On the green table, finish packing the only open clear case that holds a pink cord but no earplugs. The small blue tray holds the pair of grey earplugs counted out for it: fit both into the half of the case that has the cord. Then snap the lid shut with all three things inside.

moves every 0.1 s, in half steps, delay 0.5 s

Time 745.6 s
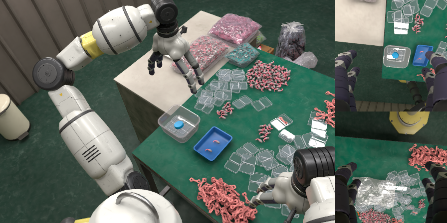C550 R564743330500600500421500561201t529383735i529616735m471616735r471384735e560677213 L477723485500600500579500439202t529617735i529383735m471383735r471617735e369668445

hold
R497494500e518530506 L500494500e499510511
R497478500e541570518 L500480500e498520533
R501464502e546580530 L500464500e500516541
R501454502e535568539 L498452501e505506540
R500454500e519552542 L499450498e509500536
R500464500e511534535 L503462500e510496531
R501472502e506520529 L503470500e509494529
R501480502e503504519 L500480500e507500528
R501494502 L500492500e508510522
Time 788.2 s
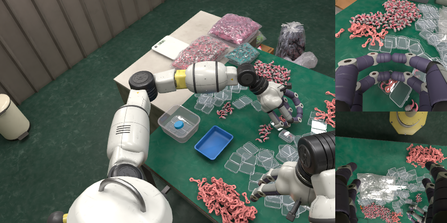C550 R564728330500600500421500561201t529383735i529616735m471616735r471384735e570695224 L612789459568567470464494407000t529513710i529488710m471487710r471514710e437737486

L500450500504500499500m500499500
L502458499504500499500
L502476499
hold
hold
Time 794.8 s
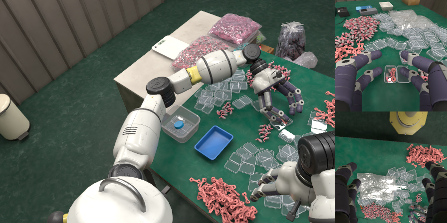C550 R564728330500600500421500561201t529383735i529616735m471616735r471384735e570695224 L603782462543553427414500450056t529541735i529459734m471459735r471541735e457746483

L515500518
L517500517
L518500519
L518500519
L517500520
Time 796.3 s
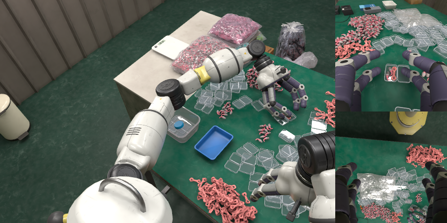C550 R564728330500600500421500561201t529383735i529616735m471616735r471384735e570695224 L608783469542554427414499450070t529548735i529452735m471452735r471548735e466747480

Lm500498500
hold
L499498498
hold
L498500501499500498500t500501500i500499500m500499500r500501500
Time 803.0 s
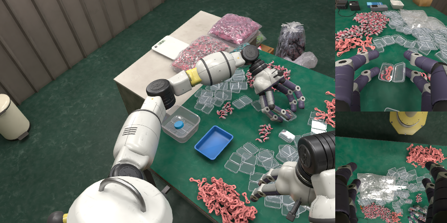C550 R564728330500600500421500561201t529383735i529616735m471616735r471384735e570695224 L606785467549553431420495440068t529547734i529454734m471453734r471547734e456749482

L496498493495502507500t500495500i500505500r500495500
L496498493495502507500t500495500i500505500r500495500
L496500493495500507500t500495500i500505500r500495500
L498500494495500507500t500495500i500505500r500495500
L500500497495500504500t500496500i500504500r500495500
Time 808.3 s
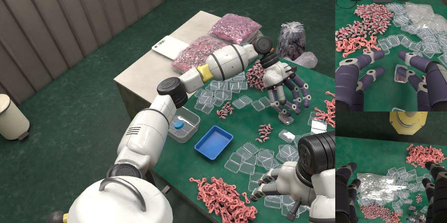C550 R564728330500600500421500561201t529383735i529616735m471616735r471384735e570695224 L614778469542564436422491439040t529533734i529467734m471467734r471533736e470744479

L467432538505488493500
L472442531503490495500
L481460521502494496500
L492482509500496497500
L498498504
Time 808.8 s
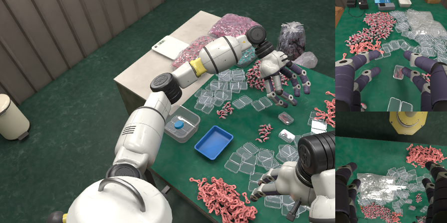C550 R564728330500600500421500561201t529383735i529616735m471616735r471384735e570695224 L609764475549565441426496433075t529551734i529450735m471450734r471550735e464740481

hold
hold
L500500500
hold
hold
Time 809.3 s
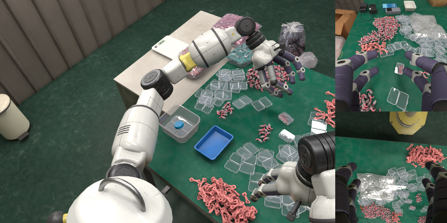C550 R564728330500600500421500561201t529383735i529616735m471616735r471384735e570695223 L604753481555565447431500428079t529552734i529447735m471447734r471553735e454735484

hold
hold
hold
hold
hold
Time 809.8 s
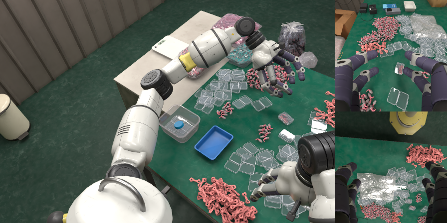C550 R564728330500600500421500561201t529383735i529616735m471616735r471384735e570695224 L604753481555564447431500428079t529552734i529447735m471447734r471553735e454735484

hold
hold
hold
hold
hold
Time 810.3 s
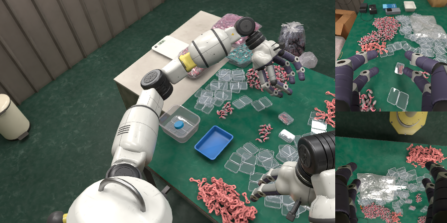C550 R564728330500600500421500561201t529383735i529616735m471616735r471384735e570695224 L604753481555564447431500428079t529552734i529447735m471447734r471553735e454735484

done
